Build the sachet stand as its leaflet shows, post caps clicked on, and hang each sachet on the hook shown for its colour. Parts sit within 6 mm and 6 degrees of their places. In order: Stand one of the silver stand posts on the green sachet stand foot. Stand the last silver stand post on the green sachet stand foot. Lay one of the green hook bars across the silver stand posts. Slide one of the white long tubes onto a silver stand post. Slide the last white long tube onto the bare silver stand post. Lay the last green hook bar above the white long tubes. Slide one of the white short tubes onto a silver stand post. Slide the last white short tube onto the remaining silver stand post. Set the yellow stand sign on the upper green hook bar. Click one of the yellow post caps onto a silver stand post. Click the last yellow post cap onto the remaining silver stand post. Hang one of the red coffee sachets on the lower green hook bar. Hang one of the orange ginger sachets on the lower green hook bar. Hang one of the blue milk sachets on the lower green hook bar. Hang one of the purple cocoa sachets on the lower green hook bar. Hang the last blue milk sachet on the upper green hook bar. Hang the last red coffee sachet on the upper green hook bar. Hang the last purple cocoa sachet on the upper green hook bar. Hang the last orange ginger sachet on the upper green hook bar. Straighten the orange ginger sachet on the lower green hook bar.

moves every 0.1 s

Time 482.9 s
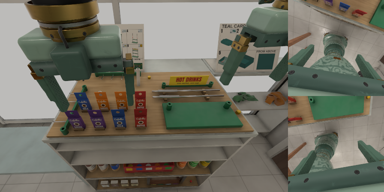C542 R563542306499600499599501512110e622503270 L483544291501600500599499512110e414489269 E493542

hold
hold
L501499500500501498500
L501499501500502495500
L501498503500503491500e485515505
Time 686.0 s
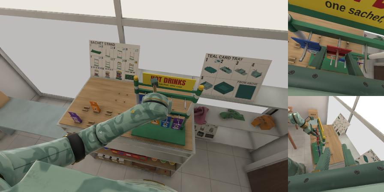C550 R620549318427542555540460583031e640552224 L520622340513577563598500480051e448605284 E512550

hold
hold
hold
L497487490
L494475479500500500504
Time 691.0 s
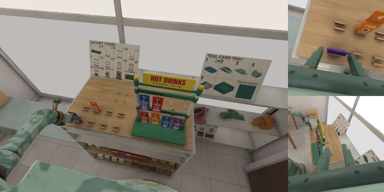C550 R620549318427542555540460583031e640552224 L397674354512585551598499480064e400599259 E512550

hold
hold
hold
L500498500500500500494
L500489500
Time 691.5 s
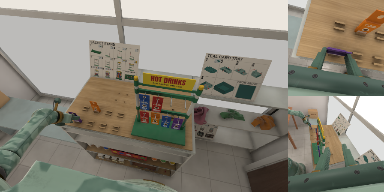C550 R620549318427542555540460583031e640552224 L397674353512585551598499480047e399599259 E512550

L502479499499500500500
L511476496496501501500
L522478493492502502500
L536479490489503502500
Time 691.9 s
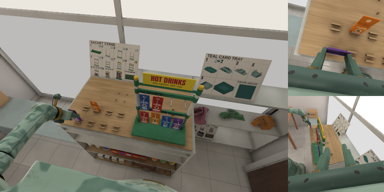C550 R620548318427542555540460583031e641552224 L401666352511588546598499479047e396597257 E512550

L546477487487503503500
L550476485487503503500
L552477485489502502500e510505511
L553478485490502502500
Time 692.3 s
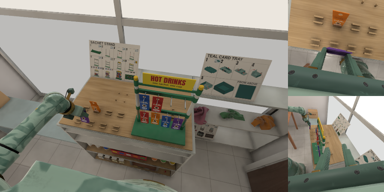C550 R620549318427542555540460583031e640552224 L421656346508595530597499475047e397598260 E512550

L554479485491502502500
L554479486493502501500
L554479486495501501500
L554480486496501501500
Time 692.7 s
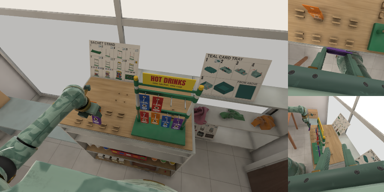C550 R620549318427542555540461583031e640552224 L443648340506598521596500473047e404601266 E512550

L555480487
L555480488e532512515
L556481488
L555482488501500499500
